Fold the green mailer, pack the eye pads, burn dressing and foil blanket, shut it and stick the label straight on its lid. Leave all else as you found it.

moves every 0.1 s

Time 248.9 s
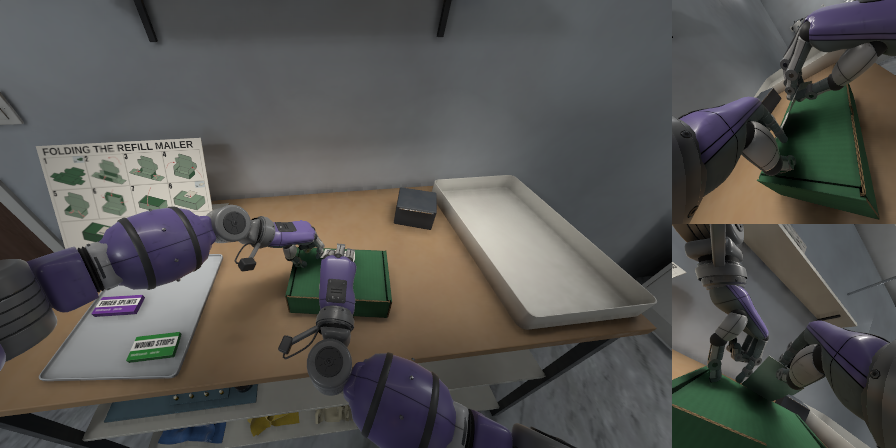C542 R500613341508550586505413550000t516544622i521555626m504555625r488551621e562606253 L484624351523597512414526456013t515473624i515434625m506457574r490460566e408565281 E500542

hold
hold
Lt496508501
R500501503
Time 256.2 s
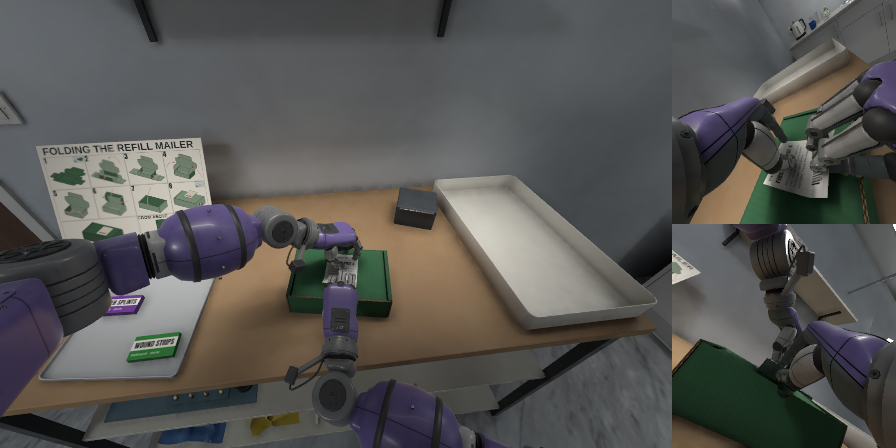C542 R501624334506550587503413550000t515542623i521555626m504555626r487553622e565607249 L507624350523597512414526456011t515471624i515434625m506457574r490460566e420564289 E500542

R501497500t500498500i500502500m500502500r500502500
R501497500t500498500i500503500m500503500r500503500 Lt499507501
R500497499t500496500i500506500m500506500r500507500 Lt499507501
R500497499t499494500r500507500 Lt499508501
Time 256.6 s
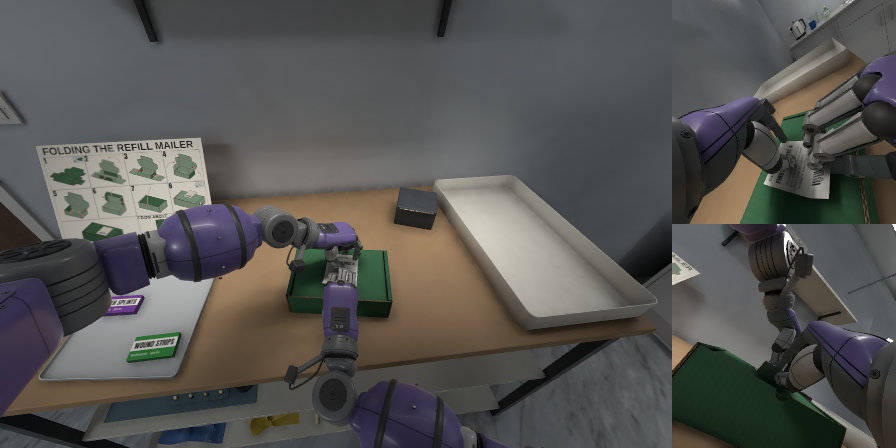C542 R501623333506550587503413550006t516537624i521558625m504558626r487556621e565607249 L507624350523597512414526456012t515472624i515434625m506457574r490460566e420564289 E500542

R500498498t499494500r500506500
R500499496t499495500 Lt499508502
R500499495
R500499494
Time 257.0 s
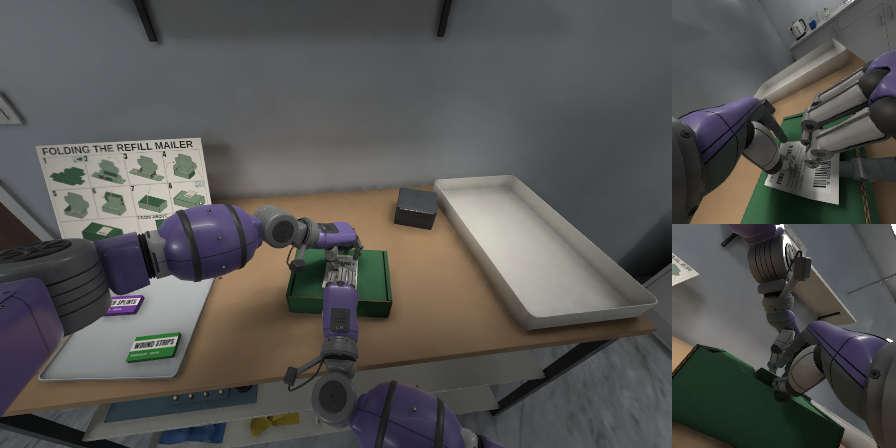C542 R501622333506550587503413549017t515529625i521561625m504561626r487562621e565607248 L507624350523597512414526456012t516473624i515434625m506457574r490460566e420564289 E500542

R500499492t499501499 Lt498508501
R500499492t499502499
R499499493 Lt496509501
R499499493t500503499
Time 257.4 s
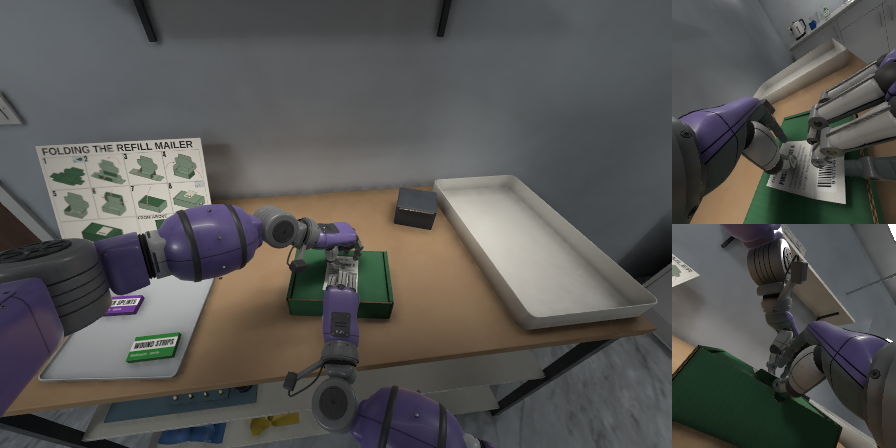C542 R501622330506550587503413549018t514528625i521561625m504561626r487562621e566607247 L507624350523597511414526455013t517473624i515434625m506457574r490460566e420564289 E500542

R498498491t500504499
R498497483 Lt495508501
R498496477499500500500t501504499 Lt494508501
R498493479495498500500t502505499
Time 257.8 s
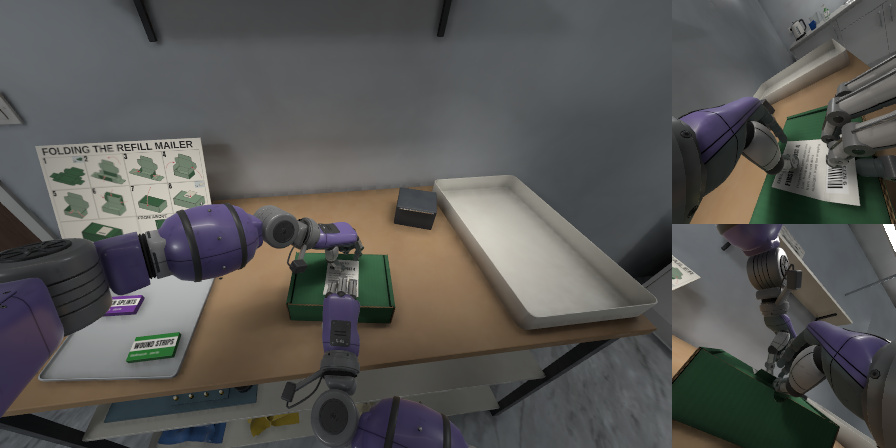C542 R500622325506550587503413550016t514531624i521562625m504561626r487562621e567608244 L507624350523597511414526455014t519474624i515434625m506457574r490460566e420564289 E500542

R500490487490496500500t501502500 Lt491508501
R502489499486495500500e515495502 Lt491508501
R502489507483494500500t500499501
R502488511482493500500 Lt491508501
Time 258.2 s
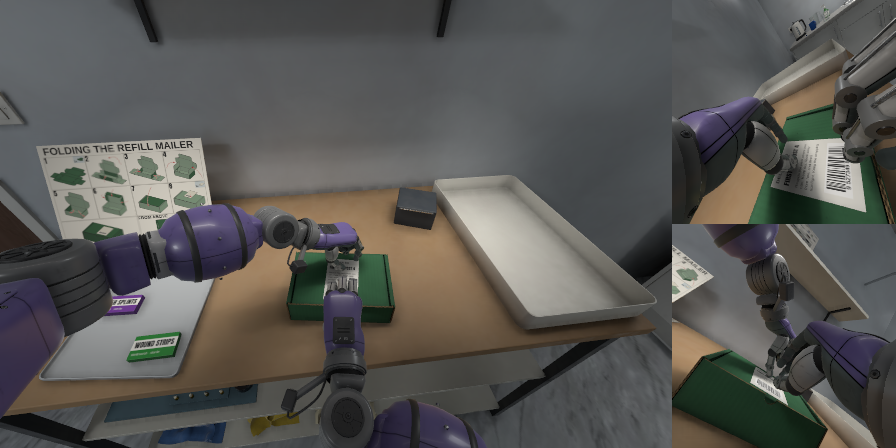C542 R500618322501565576499424565014t515533624i521562625m504561626r487562621e572607244 L507624350523597511414526455013t518474624i515434625m506457574r490460566e420564289 E500542

R502488512482492500500 Lt490508501
R503488512482493499500 Lt489508501
R502488511483493499500
R501493507489495500500 Lt489508500
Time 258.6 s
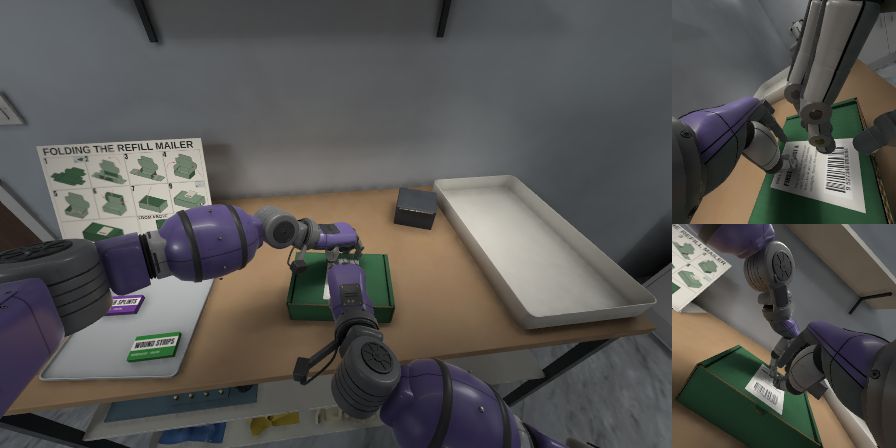C542 R501613326494582558491442581014t515532625i521562625m504561626r487562621e575603251 L507624350523597511414526455013t517474625i515434625m506457574r490460566e420564290 E500542

R500498503 Lt488508500
hold
hold
Rt500498500i500502500m500502500r500502500 L498508498t488508500
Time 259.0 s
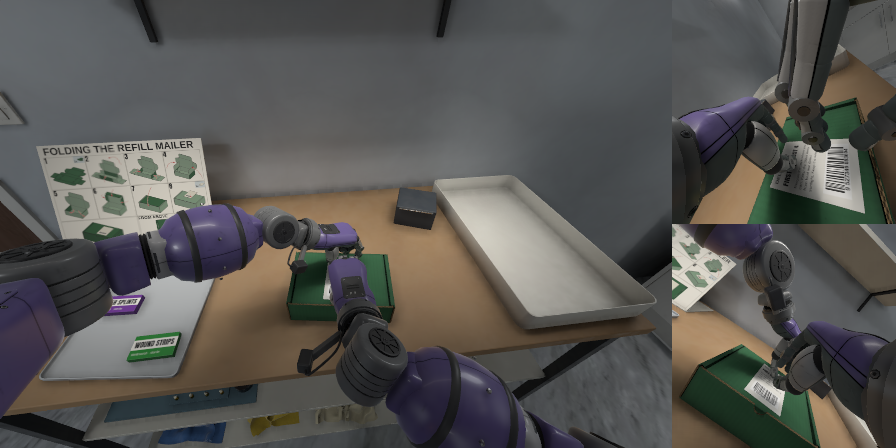C542 R501612326493583555489445583014t515532625i521562625m504561626r487562621e576603252 L507624350523597511414526455013t517474624i515434625m506457574r490460566e420564290 E500542

Rt500494500i500506500m500506500r500506500 L498504493t487508500
L497498492
L495492492t494509501e489492498
L484486491501501499500t499506501
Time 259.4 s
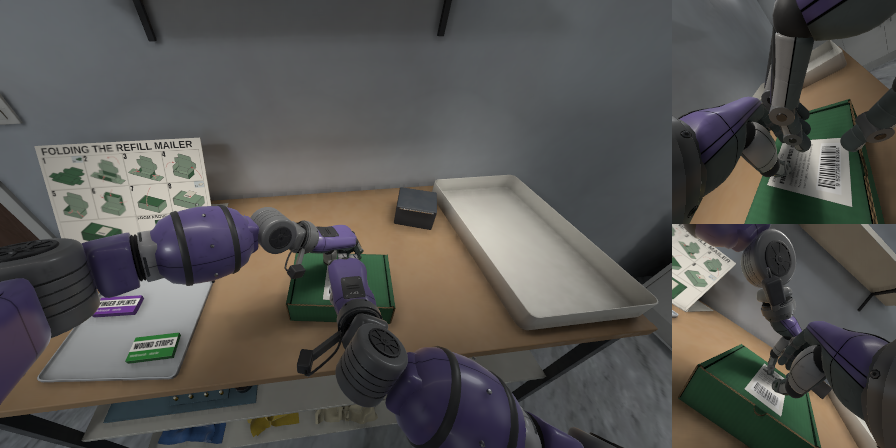C542 R501612326493584555489445583025t515527625i521567625m504567626r487568622e576603251 L506622346523597511414526456020t504480624i515434625m506457574r490460566e417562288 E500542

R500500500 L469485489501502498500t506498500
L457491485501504497500t509494500
L453499481501506496500t509493499
L452503479501507495500
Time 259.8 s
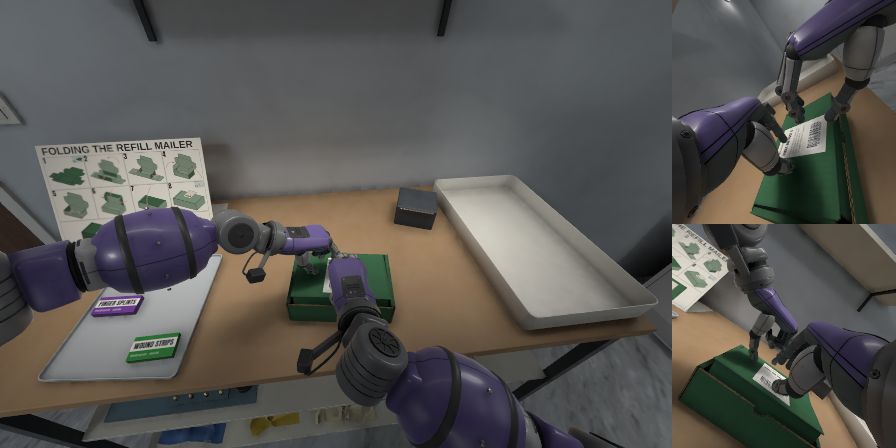C542 R501612326493583555489445583026t515526625i521567625m504567626r487568622e576603251 L491618340527596512413530460016t512476625i515434625m506457574r490460566e403561279 E500542

R501501502 L452503479501506495500
R502503515499499500500 L453505479501506495500t501499500
R503505529e502492517 L456508481501506496500
R504508535499499500500 L471516488501504497500
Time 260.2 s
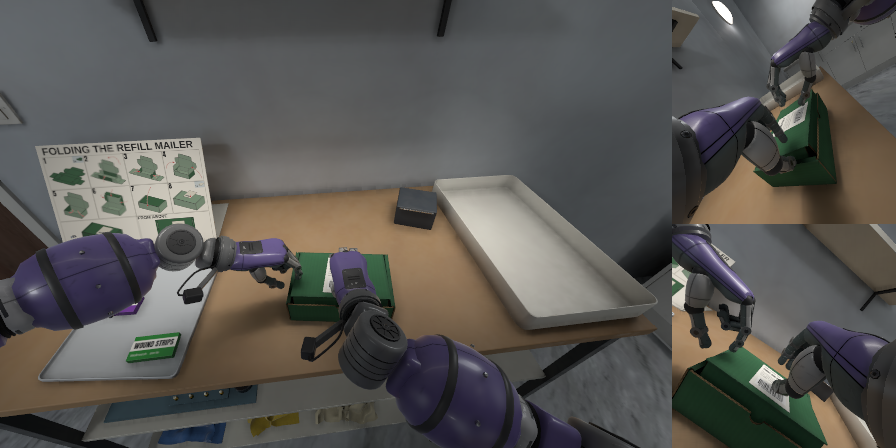C542 R501613330493584554489445583026t515526625i521567625m504567626r487568622e576601255 L474619332534593512412536468014t515474624i515434625m506457574r490460566e392564264 E500542

R503512531 L488523496
R502515528500499500500 L497523498
R501515524 L498516499
R501510515 L498512499e503503501
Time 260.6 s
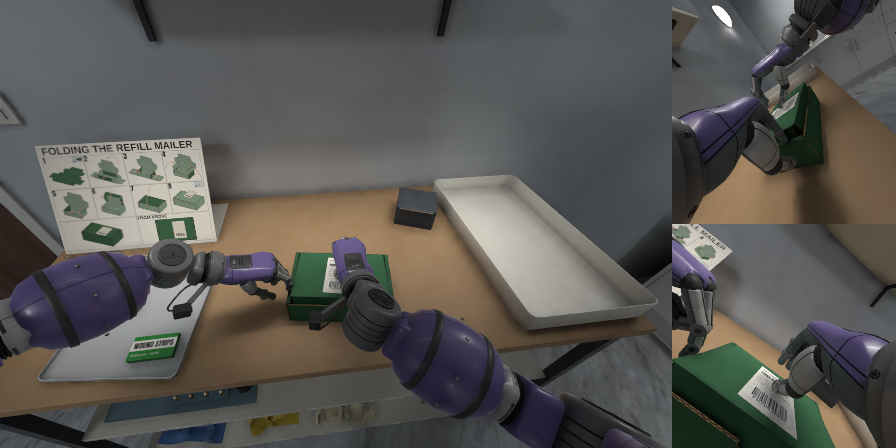C542 R502618344492584554488446583026t515526625i521567625m504567626r487568622e574599260 L469627330536593512412538470014t515474624i515433625m506457574r490460566e393568261 E500542

L498512499
L499512499
hold
L500511500
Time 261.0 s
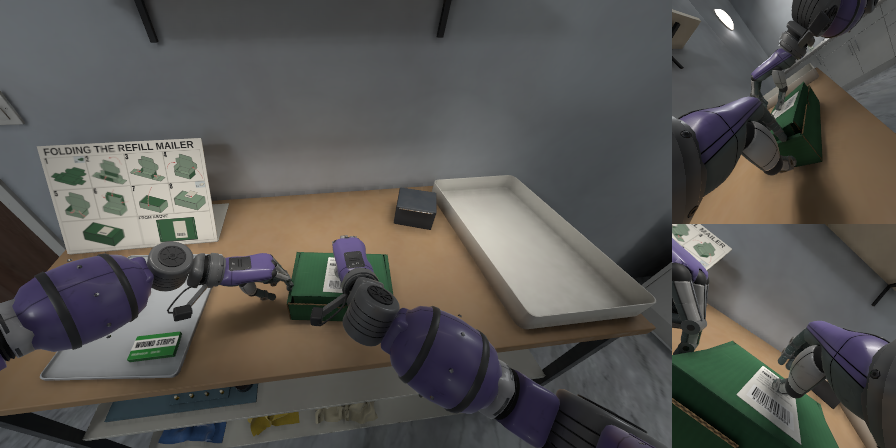C542 R502620346492584554488446583024t515528624i521567625m504567626r487568622e574599261 L468628331537592513413539470015t515474624i515431625m506457574r490460566e393569261 E500542

Rt500498500
Rt500497500 Li499504500
R500506501
R500511501 Li499505501
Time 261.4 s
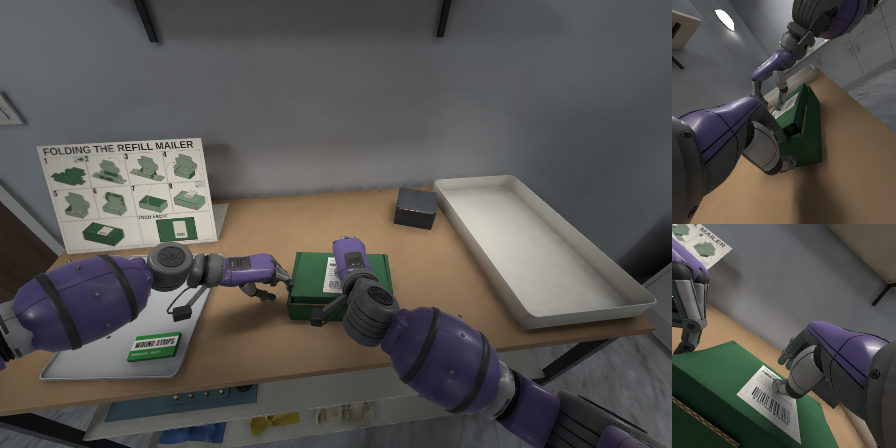C542 R502620345492584554488446583025t515528624i521567625m504567626r487568622e574600260 L468628330538592513413540471015t515474624i515431625m506457574r490460566e393569261 E500542

R500512501t500496501
R500508500
R500504493
R500503484e504503491 Li500505499
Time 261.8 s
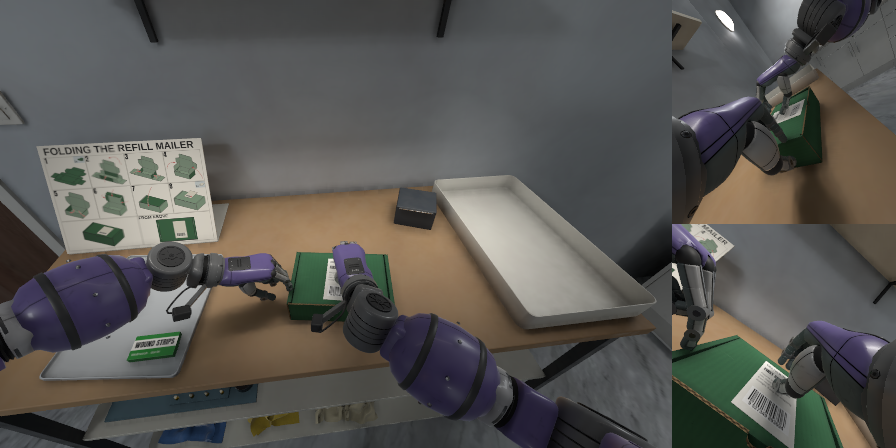C542 R502623344492584554488446583023t515529624i521567625m504567626r487568622e574601258 L468628330538592513413540471015t515474624i515432626m506457574r490460566e393569261 E500542

R499503479t500494501e505504489
R500503478t500493501e505504488 L500512501499500503500
R502502479e506503487 Li501505499
R505502482t500492502e508502487
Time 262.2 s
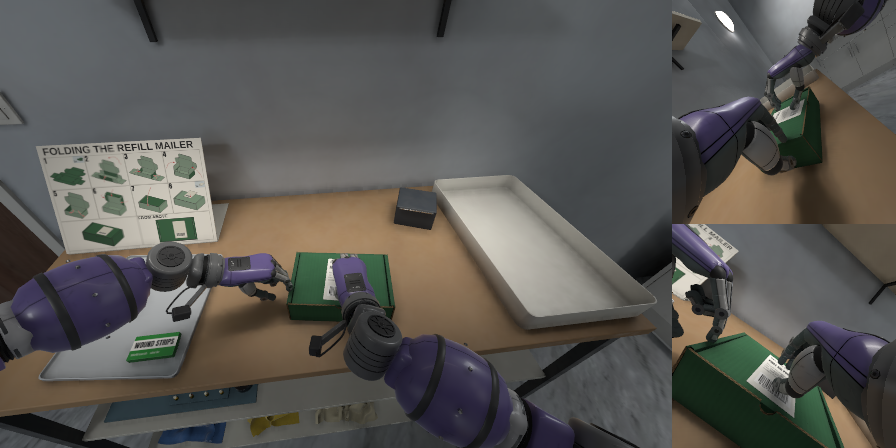C542 R502623335492584554488446583024t515529624i521567625m504567626r487568622e577602253 L468628330538592513413540471015t515474624i515432626m506457574r490460566e393569261 E500542

R511502490t499492502e512498490
R517502499t499492502e515495495 Li500506499
R515502511t498491501e510494502
R509503520t497492501e503496509
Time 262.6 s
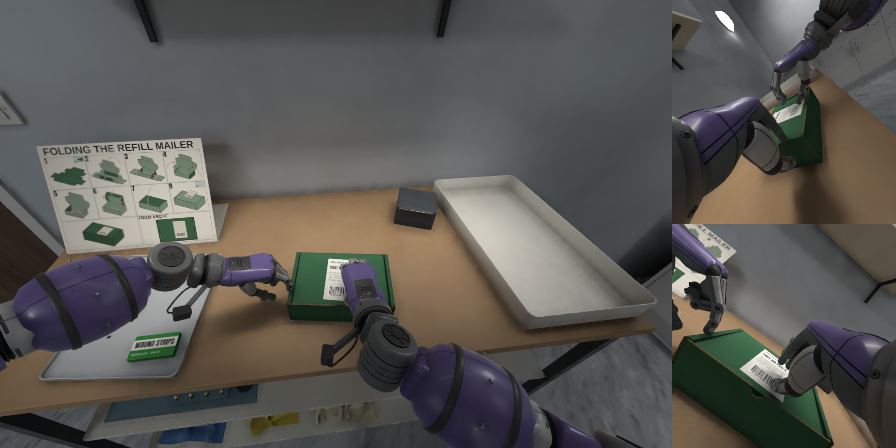C542 R507623333491584554488445583025t518527625i521567625m504567626r487568622e581601251 L468628331538592513413540471015t515474624i515432626m506457574r490460566e393569261 E500542

R504503525e497496513
R503504526t496493501e495497514 Li501507499
R502504526e495497513
R502504526t496494500e494497513
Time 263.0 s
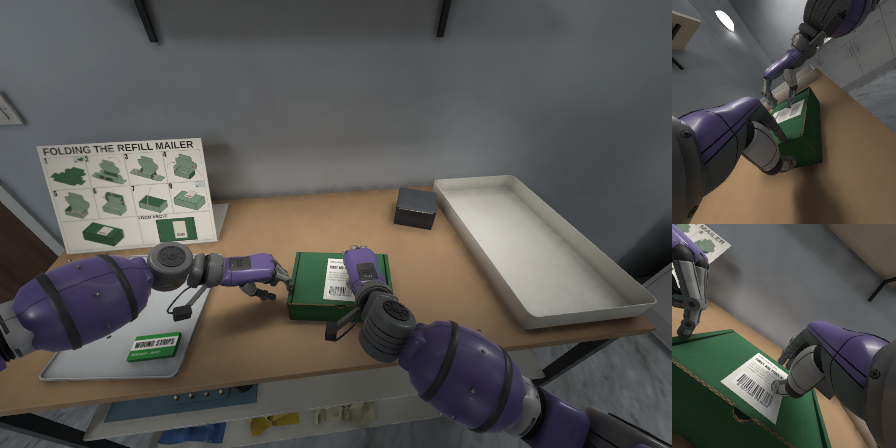C542 R508623342492584554488446583026t515526625i521567625m504567626r487568622e580599257 L468628331538592513413540471015t515474624i515431626m506457574r490460566e393569261 E500542

R502504527e494496514
R503504528
R502504527 Li501508498
R500504525t499494501 Li501509498
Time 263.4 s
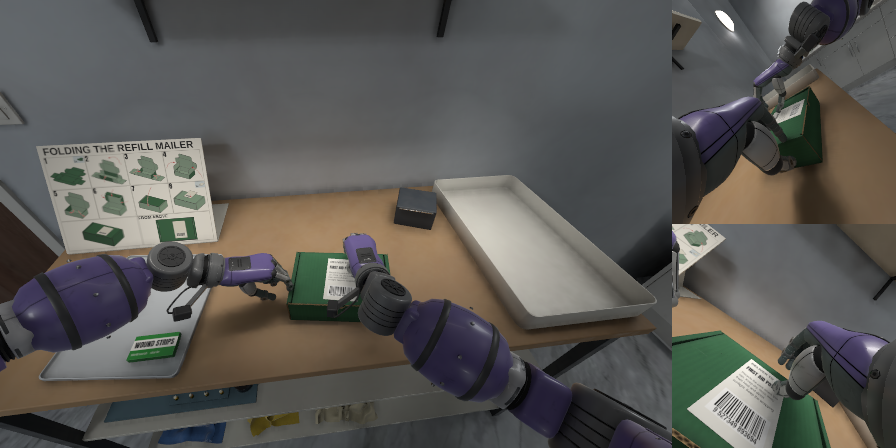C542 R508622352492584553488446583027t513525624i521567625m504567626r487568622e577597263 L468628331538592513413540471015t515474624i515431626m506457574r490460566e393569261 E500542

R492504518
R484505511 Li501509499
R478505506t502495502 Li501509499
R476505502t504494502
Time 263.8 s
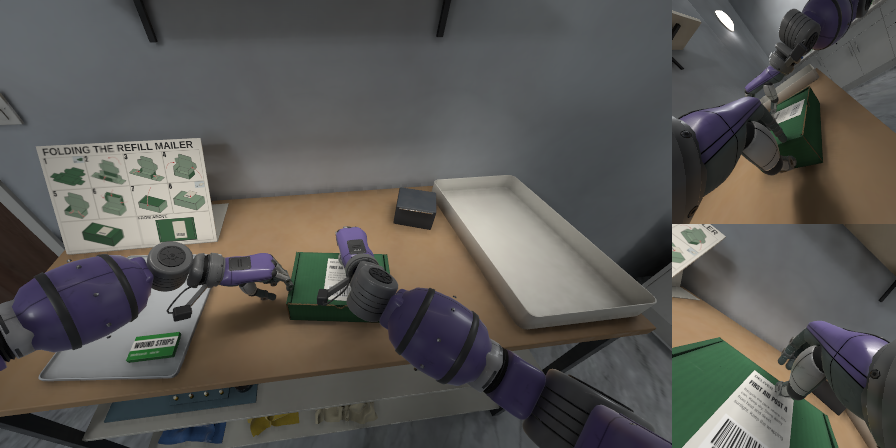C542 R504622356492584554487446583026t510526624i521567625m504567626r487568622e571597266 L468628331538592513413540471015t515474624i515432625m506457574r490460566e393569261 E500542

R480504496t506493502e485504502
R484504490t507492502e491504498
R491504484e498505492 Li501510498
R496504480t505491502e502506488
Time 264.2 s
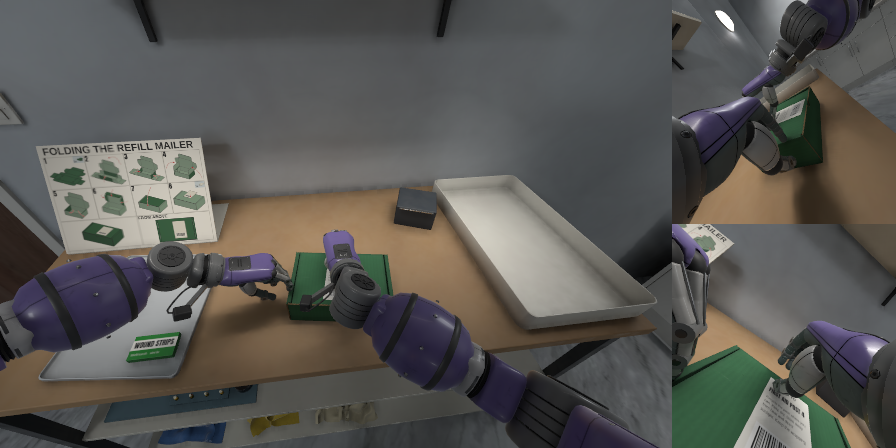C542 R497623352492584554487446583024t515528624i521567625m504567626r487568622e567599265 L468628330538592513413540471015t515474624i515432625m506457574r490460566e393569261 E500542

R499504478e504506486
R499504477t502490501e505506486
R499504478e504506487
R499504477t499490501e504506486
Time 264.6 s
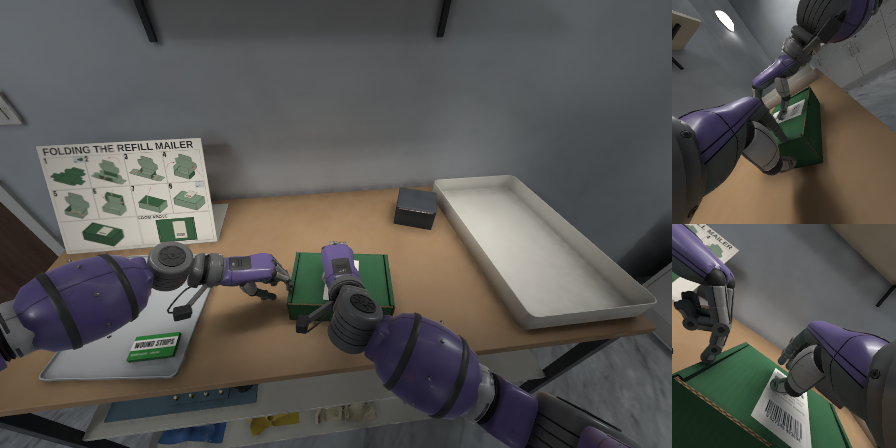C542 R496623343492584554488445583025t518527625i521567625m504567626r487568622e569601260 L469628331538592513413540471014t515474624i515432625m506457574r490460566e393569261 E500542

R499504477e504505486
R499504477t498490501e504505487
R499501480t498490501e503504489 Li501510498
R499497483t497491501e502503491
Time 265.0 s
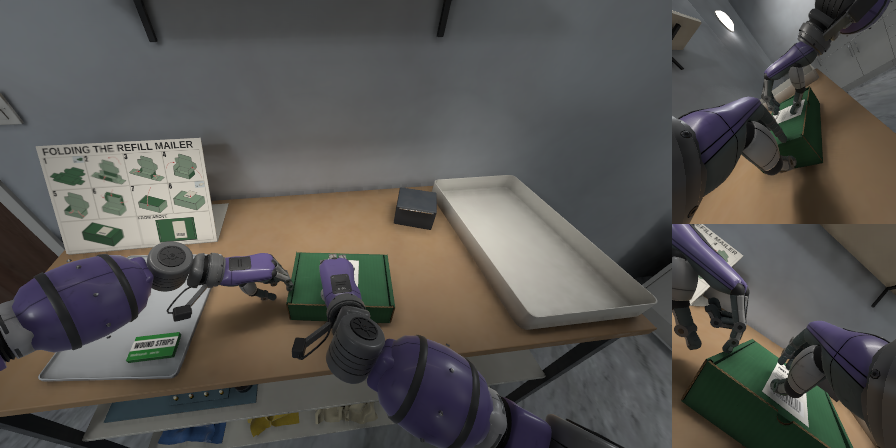C542 R496623334492584554488445583027t517526625i521567625m504567626r487568622e571603255 L469628330538592513413540471014t515474624i515432625m506457574r490460566e393569261 E500542

R499489487e502501495 Li501511499
R500483491t498496500e501500499
R500486496t499504499e500499501
R500495500t500507499e500499501
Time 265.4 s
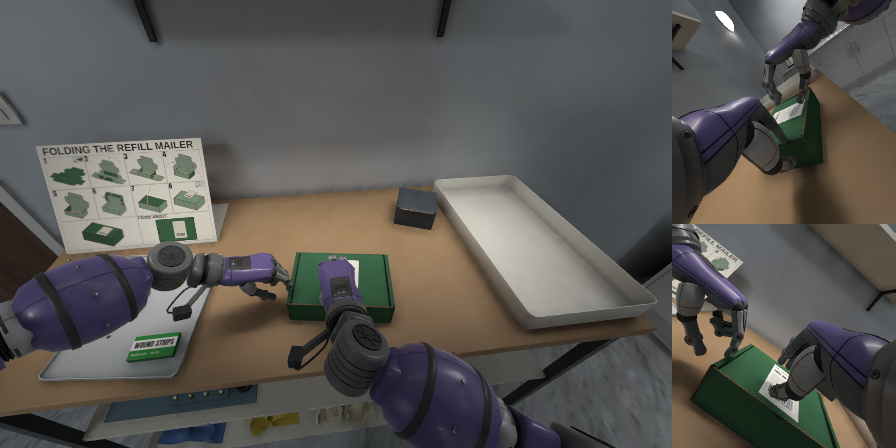C542 R496617329492584554488446583034t515519625i521567625m504567626r487568622e572603253 L469627330538592513413540471014t515474624i515433626m506457574r490460566e393569261 E500542

Rt500507499e500500501
Li501510497
R501498500t500499500i500503500m500503500r500503500 L499511500t500501500i501508497
R507483498499499500500t500492500i500509500m500509500r500509500 L500504500t500507500i501502498
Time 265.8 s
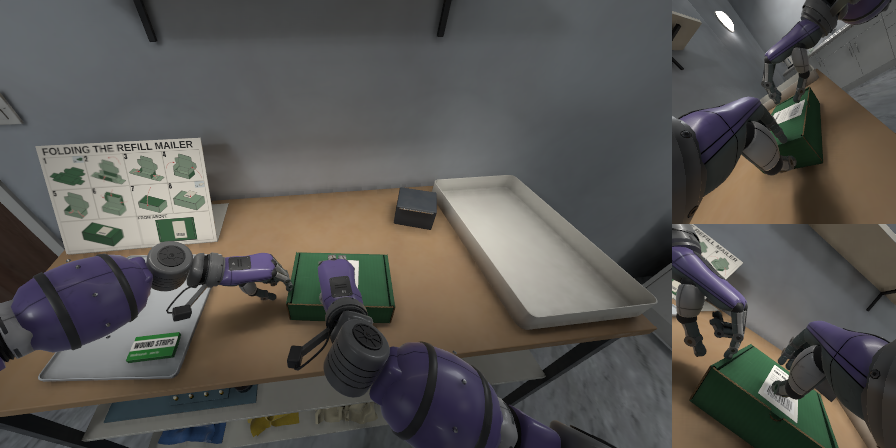C542 R496617329492584554488446583028t515525624i521568625m504568626r487569622e572603254 L469627330538592513413540471014t515474624i515433625m506457574r490460566e393569261 E500542

R515470496498497499500t500487500i500514500m500514500r500514500 L500493500t500512500i501494499
R526473500496492498500t500485500i500515500m500515500r500515500e535479510 L496476500t500516500i501485500
R535485506494486496500e551467511 L490460501499498502500i500482501
R540494511492483495500e558459509 L477462500498495505500i499487501
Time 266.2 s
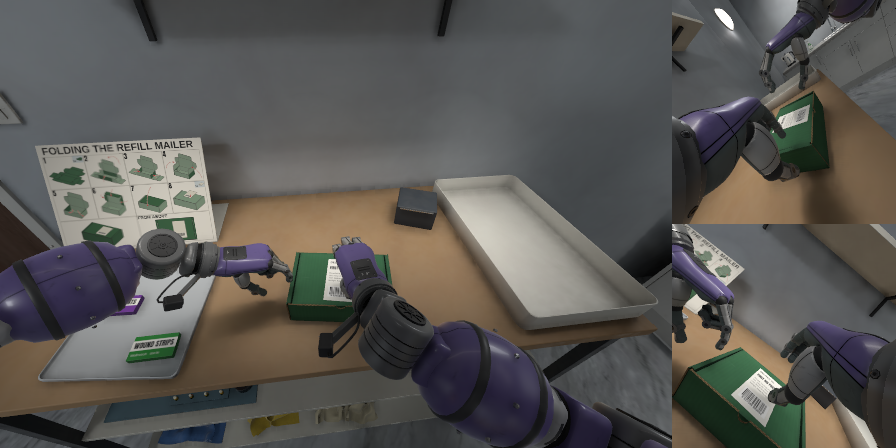C542 R506607329489587549477450584059t515510625i521584626m504584626r487585622e585596257 L467618330535593513412537470035t515489624i516421625m506457574r490460566e390563260 E500542

R541498512491482495500e555454506 L466471499497491506500t500503500
R540498512491483496500e550450503 L460475500496489507500
R540498512492483496500e543449502 L462478500496490506500
R541499512491483496500 L475486500498493504500
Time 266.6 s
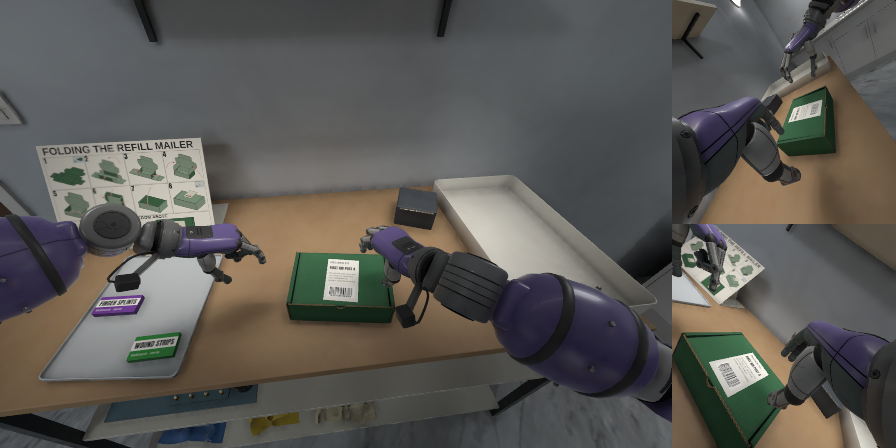C542 R522606333485593535453462580062t515508625i521585625m504585626r487586622e606576259 L451607330525596512415528456041t515492624i515415626m506457574r490460566e382551254 E500542

R542500513491482496500 L490496500
R542498514491482496500 L499500500500500501500
R541499513491483496500
R540498513492484496500
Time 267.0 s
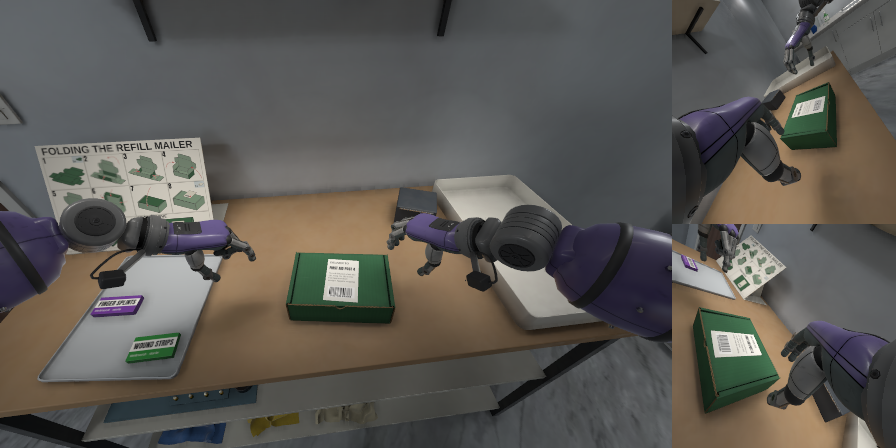C542 R539605338485597519432476569062t515508625i521585625m504585626r487586622e615558260 L449605330523597513415526454041t515492624i515415626m506457574r490460566e381550252 E500542

R538498513492484496500 L500501500
R523499508495489498500
R508500502
R500501499
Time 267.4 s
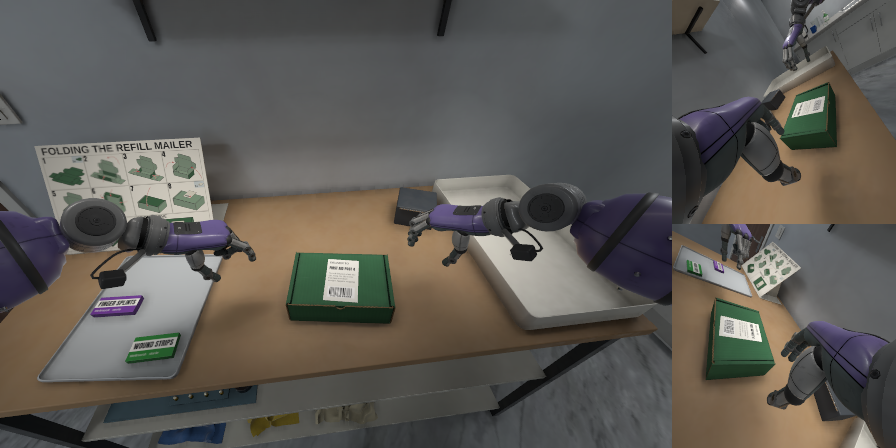C542 R549605341486598511421482559062t515508625i521585625m504585626r487586622e616554261 L449605330523597512415526454041t515492624i515415626m506457574r490460566e381550252 E500542

hold
hold
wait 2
R500501499 L500501499
hold
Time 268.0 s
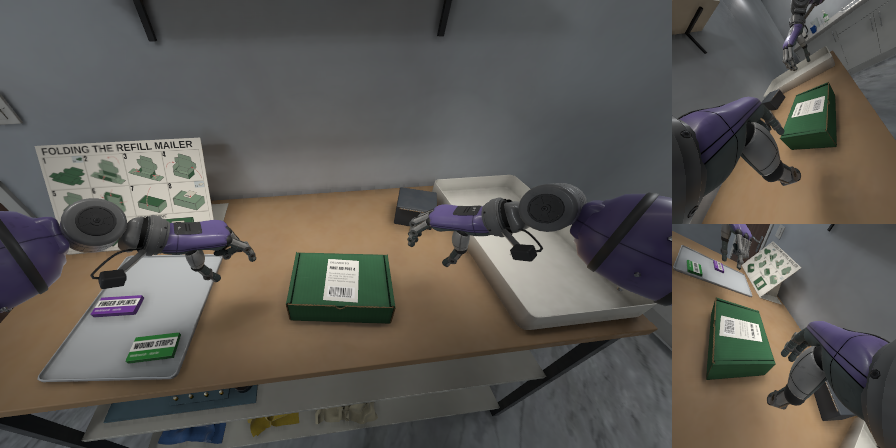C542 R549605341486598510421482559062t515508625i521585625m504585626r487586622e616554262 L449606330523597512415526454041t515492624i515415626m506457574r490460566e381550252 E500542

hold
hold
R500500500
L500501500
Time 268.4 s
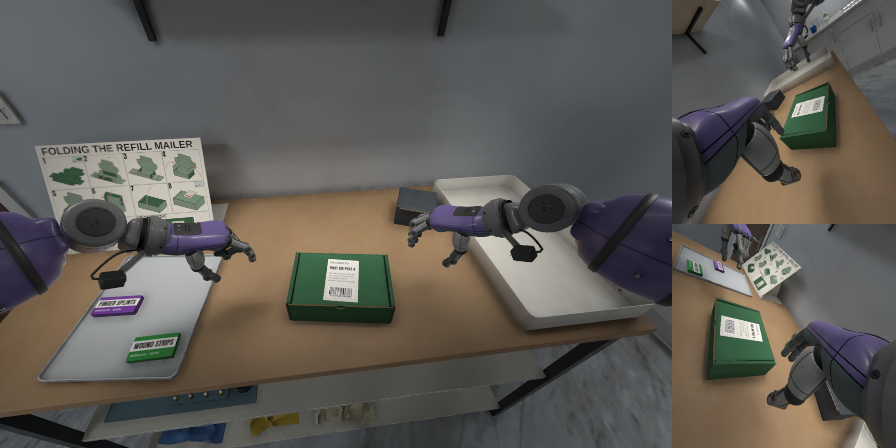C542 R549605341486598510421482559062t515508625i521585625m504585626r487586622e616554261 L449606330523597512415526454041t515492624i515415626m506457574r490460566e381550252 E500542

hold
hold
hold
hold
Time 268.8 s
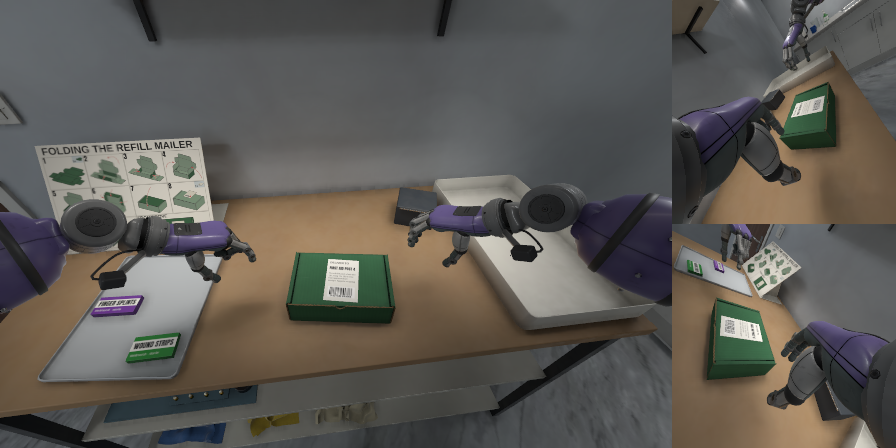C542 R549605341486598510421482559062t515508625i521585625m504585626r487586622e616554261 L449606330523597512415526454041t515492624i515415626m506457574r490460566e381550252 E500542

done
